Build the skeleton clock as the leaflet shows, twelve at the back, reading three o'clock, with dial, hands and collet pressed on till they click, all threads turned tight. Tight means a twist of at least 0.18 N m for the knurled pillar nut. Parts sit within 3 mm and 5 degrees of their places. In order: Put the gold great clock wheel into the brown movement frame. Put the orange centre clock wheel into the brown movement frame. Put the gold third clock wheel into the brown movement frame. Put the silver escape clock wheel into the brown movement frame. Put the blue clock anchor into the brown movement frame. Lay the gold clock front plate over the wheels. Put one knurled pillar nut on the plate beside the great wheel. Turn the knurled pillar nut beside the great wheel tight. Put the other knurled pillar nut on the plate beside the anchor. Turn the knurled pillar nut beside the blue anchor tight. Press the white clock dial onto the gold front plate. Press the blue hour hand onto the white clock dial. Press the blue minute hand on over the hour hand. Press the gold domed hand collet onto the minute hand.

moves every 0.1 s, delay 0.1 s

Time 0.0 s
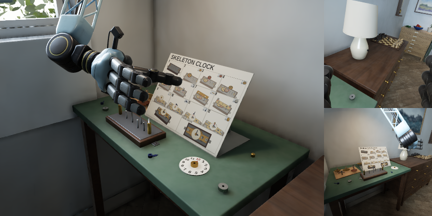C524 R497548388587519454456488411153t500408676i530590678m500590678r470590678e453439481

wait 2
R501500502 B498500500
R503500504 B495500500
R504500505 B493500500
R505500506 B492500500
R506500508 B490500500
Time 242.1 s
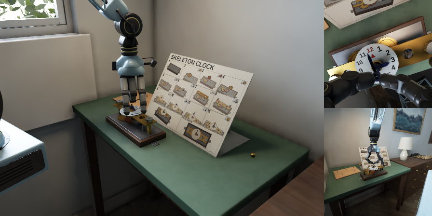C524 R471592478500600500524500403006t500482659i530596676m500512660r470595676e394446438

R501503500
R501506500
R501507500501501500500
R500505500
R500505500
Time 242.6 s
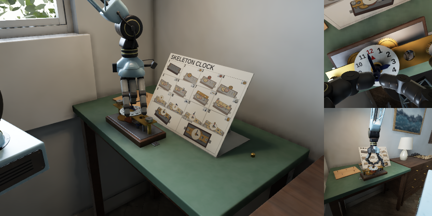C524 R471594478500600500523500403006t500482659i530596676m500512660r470595676e395447440

R500505500
R500506500
R500506500
R500506500
R500507500
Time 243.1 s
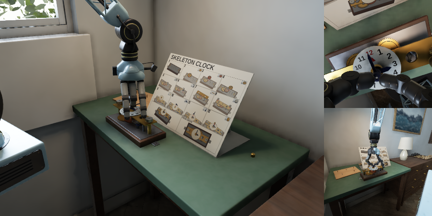C524 R471597479500600500523500403006t500483658i530596676m500512660r470595676e396447441

R500509500
R500511500
hold
R501509499
R501506499
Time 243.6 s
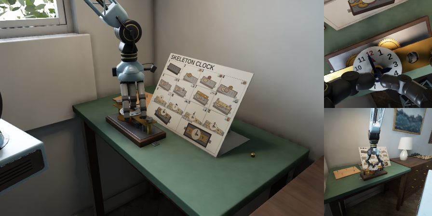C524 R471598479501600500524500403007t500483657i530596676m500513659r470595676e396448442

R501501499
R501497499
R501495499
R501495500500500500500
hold
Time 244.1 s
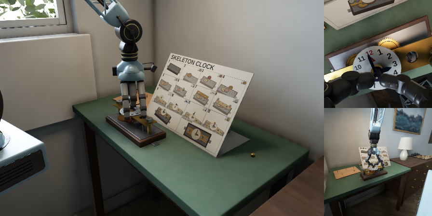C524 R471597478500600500524500403006t500483659i530596676m500512661r470595676e396447441

Rt500509494i500499500m500487492r500499501
hold
Rt500507496m500490495
R500496500t500502498i500501500m500496498r500500499
Rt500499500m500501500
Rr500501499
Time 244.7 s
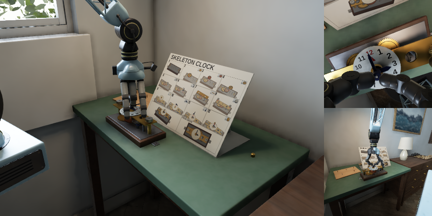C524 R471596479500600500524500403004t500483658i530596676m500511660r470594676e395447440

Rt500497500i500511494m500505500r500511495
Rt500494500i500517490m500507500r500519490
Rt500492499i500518489m500510499r500522487
Ri500516489r500518488
Ri500512491m500505500r500511491
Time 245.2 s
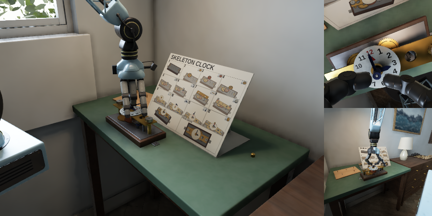C524 R471596479500600500524500403022t500476658i530616664m500521660r470618663e395447440

Ri500508493r500506495
Ri500505496r500503497
Rr500505496
hold
Rr500502498
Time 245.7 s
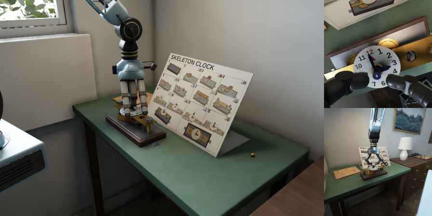C524 R471596479500600500524500403026t500474658i530625657m500523660r470624658e395447440

R501498500e497500501
R501490500e495498496
R502483498e495494490
R514484489500501501500
R528490479500503501500
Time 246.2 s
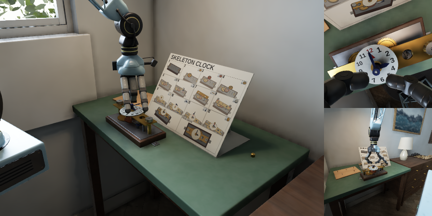C524 R473590477500600500523500403026t500474658i530624657m500523660r470625657e395445437

R536495470500505502500
R538495464499506502500
R538495460499506502500
R538496460500507502500
R537497460500507502500
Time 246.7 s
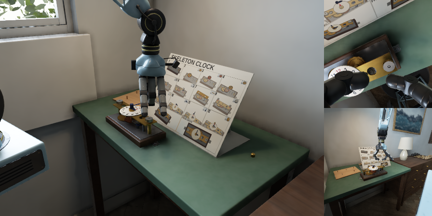C524 R493587458496600500512501401026t500474658i530624657m500523660r470625657e408446436

R537498460499507502500
R537499460499507502500
R538499461500507502500
R539499461500508502500
R540500463500508502500e536516505
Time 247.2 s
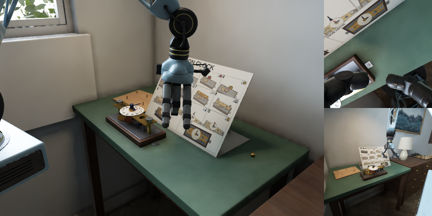C524 R513587436492600501499500400026t500474658i530624657m500523660r470625657e425451436

R541501464500508502500
R542502466500507502500
R544503467500507502500
R546505470500508502500
R548508474500508502500
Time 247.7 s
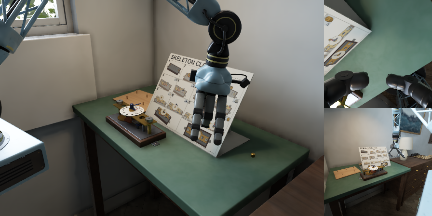C524 R537588418487599502484500401026t500474658i530624657m500523660r470625657e447462436

R549510478500507502500
R550513486501507502500
R550517495501507502500
R547523506501507501500
R542527517501507501500
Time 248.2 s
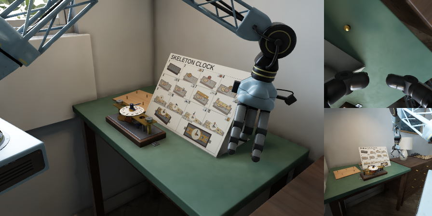C524 R563596413482598505472499404026t500474658i530625657m500523660r470625657e472481434

R535530527501506501500
R528531533501505500500e521538508
R519529534501504500500e513532511
R512524530501503499500
R505514518
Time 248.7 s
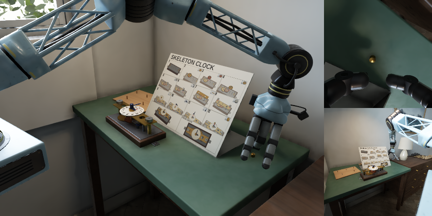C524 R577612428480598507463499407026t500474658i530625657m500523660r470625657e483501437

R501504507
hold
hold
hold
hold
R499499501
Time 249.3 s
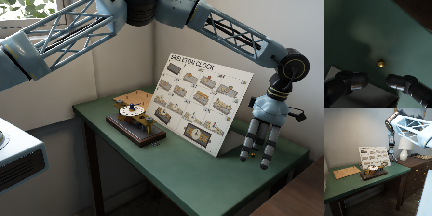C524 R577613430481598508463500407026t500474658i530624657m500523660r470625657e483501438

hold
hold
hold
R500508497
R499516494500500501500
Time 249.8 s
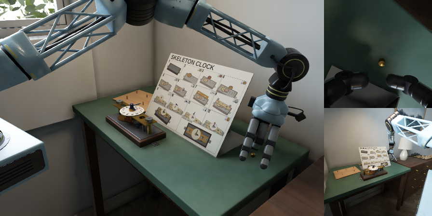C524 R577614430481598508463500407026t500474658i530624657m500523660r470625657e483502438

R499519494
R500515496
R500511498
R500509499
R500506500
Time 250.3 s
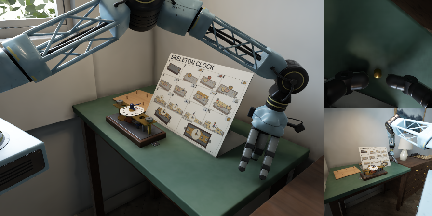C524 R577622428480598508463500407026t500474658i530624657m500523660r470625657e486505437

hold
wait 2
Rt500504500m500496500
Rt500505500m500495500
Rt500505500m500495500
Rt500504500m500495500
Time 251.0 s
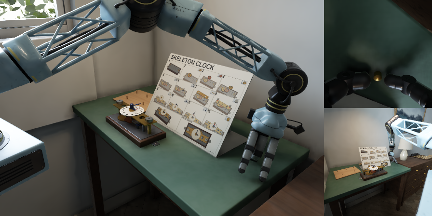C524 R577622428480598508463500407018t500478658i530624657m500519660r470625657e486506437

Rt500503500m500495500
Rt500503500m500495500
Rt500504500m500495500
Rt500504500m500495500
Rt500501500m500499500
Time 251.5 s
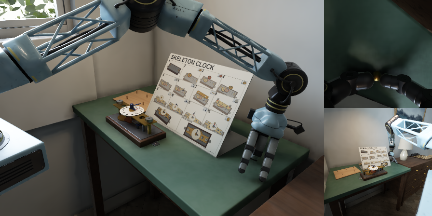C524 R577622428480598508463500407008t500482659i530624657m500513661r470625657e486506437

Rt500502498i500499501m500496497r500498501
Ri500497503m500495496r500495505
Rt500503498i500495504m500494497r500493506
R500499500i500495504r500493505
R500496500i500496503r500495504
R500494500i500494504r500496503
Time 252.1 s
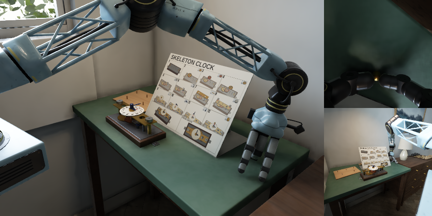C524 R577621428480598508463500407007t500482658i530619662m500512660r470616664e486505437

R500494500t500504498i500494504r500496503
R500493500i500493505m500494497r500495503
R500490500t500505498i500494504m500493497r500495503
R500487500t500505497i500494504m500492496r500495503
R500484500t500506497i500494504m500491496r500495503
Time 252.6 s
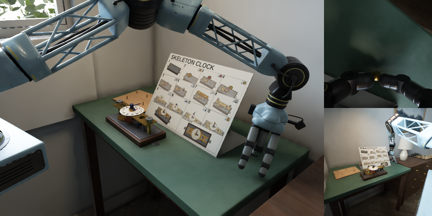C524 R577617428480598508463500407007t500482658i530609668m500512660r470609668e485503437

R500487500t500507497i500494504m500490495r500494504
R500493500t500507496i500494503m500489494r500494504
Rt500508496i500495503m500488494r500494503
Rt500508495i500494503m500488493r500494503
Ri500495503r500495502
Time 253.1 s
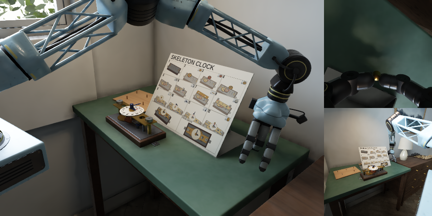C524 R577613428480598508463500407006t500482659i530601674m500511661r470600674e484501436

Ri500495502r500496502
hold
R500501499i500497501r500497501
hold
hold
hold
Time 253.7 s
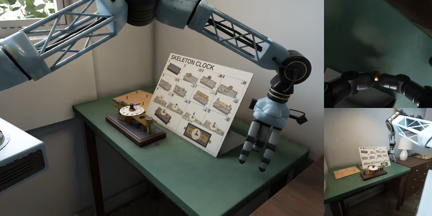C524 R577614428480598508463500407006t500482659i530595676m500511661r470595676e484501436

R496493488
R490485475
R481478467e488475495
R473477468
R463477477
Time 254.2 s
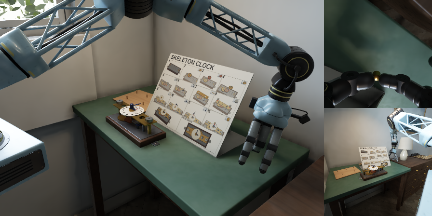C524 R571607417481598508463500407006t500482659i530595676m500511661r470595676e479491434

R456477487
R451479502
R451482513
R452486520
R454488525e461476513
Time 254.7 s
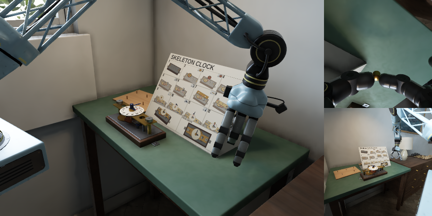C524 R547596416481598508463501407006t500482658i530595676m500511660r470595676e460471437

R455490529e461480513
R456491532500500502500
R457492533
R459493533
R459494535
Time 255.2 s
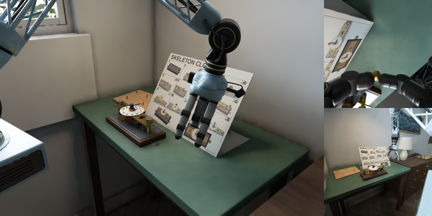C524 R523591431480598509462501407006t500482659i530595676m500511660r470595676e439460441

R460495536500501501500
R460496536
R461497536500500501500e468490506
R460498536
R461499537500500501500
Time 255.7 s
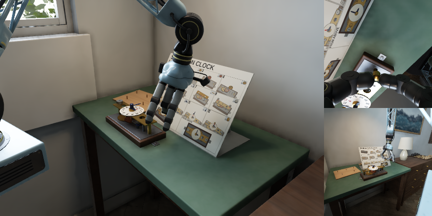C524 R502589451480598508462500408006t500482659i530595676m500511660r470595676e420453443

R461501536
R461502535
R460502535
R460503534501500501500
R464504530
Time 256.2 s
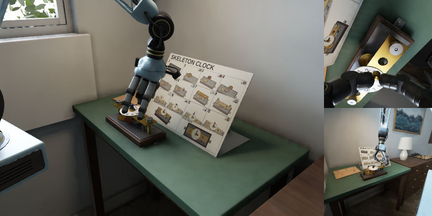C524 R480590470479597508461500408006t500482659i530595676m500511660r470595676e406450443

R471504524
R483503513
hold
hold
hold
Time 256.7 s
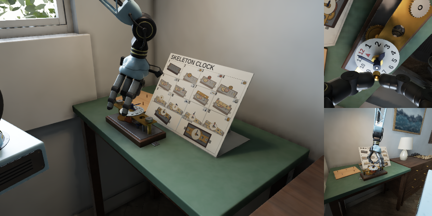C524 R470592478479597509461500408006t500482659i530595676m500511660r470595676e401449443

R500503500501500501500
R501506500
R501507499e502505506
R501505500
R500504500
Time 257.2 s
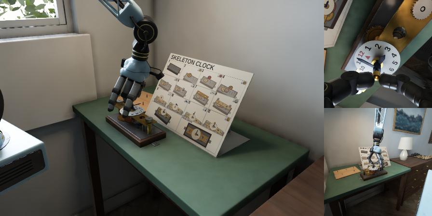C524 R470594478478597510461501408006t500482659i530595676m500511660r470595676e402451445

R500504500
R500506500
R500508500
R500509500
R500510500
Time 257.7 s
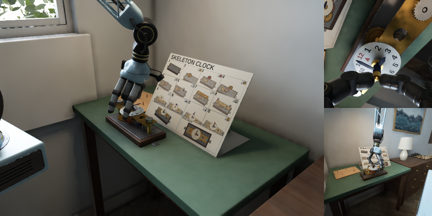C524 R470595478478597510461501408007t500482657i530595676m500512659r470595676e403451446

hold
hold
R500505499500500501500
R500501499
R500497500
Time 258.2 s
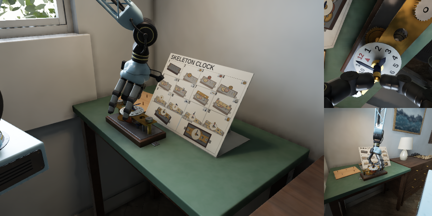C524 R470595478478597511461501408007t500482657i530595676m500512659r470595676e403451445

R500494500
R500494500
hold
Rt500509495m500486492
hold
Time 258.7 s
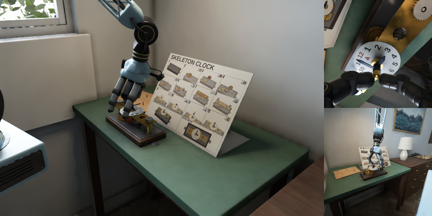C524 R470594478477597510461501408006t500482659i530595676m500511661r470595676e403451445

hold
Re493503505
Re488506511
Re487508514
Re488508514
Re487509514
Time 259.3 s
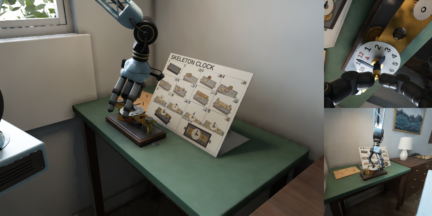C524 R470594478477597510461501408006t500483659i530595676m500511662r470595676e398454450

Re487509514
Re487510514
Re487511515
Re487512515
Re487513516
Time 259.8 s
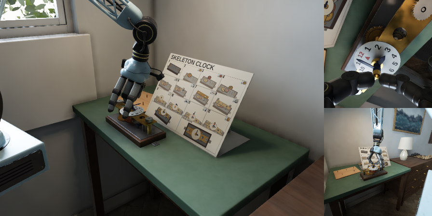C524 R471594478477597510461501408006t500483659i530595676m500511662r470595676e392460459

Re487514516
Re487514516
Re488515516
Re488516516
Re488518516
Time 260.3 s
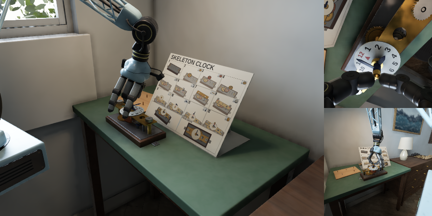C524 R471594478477597510461501408006t500483659i530595676m500511662r470595676e386469468

Re488519516
Re488519516
Re489520516
R499498500t500505497m500492494
R499497501t500501500m500499500
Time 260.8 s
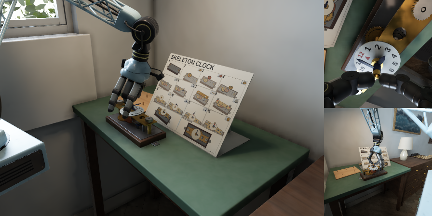C524 R470594478477597510461501408006t500483659i530595676m500512662r470595676e381478475

Rt500499500m500501500e500495496
hold
Rt500496500i500512494m500505500r500512494
R501500499t500494500i500520489m500507499r500520489
Rt500492499i500520488m500509498
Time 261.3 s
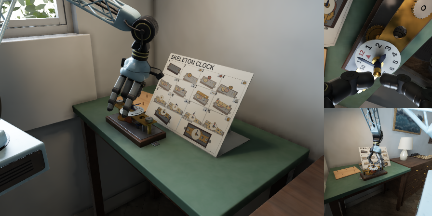C524 R470593478477597510461501408012t500480659i530605671m500515661r470605671e381477474

Rt500490500i500516489m500510499r500514490
Rt500490501i500511491m500510500r500511492
Rt500494500i500507494m500507500r500509493
Rt500498499i500504496r500506495
hold
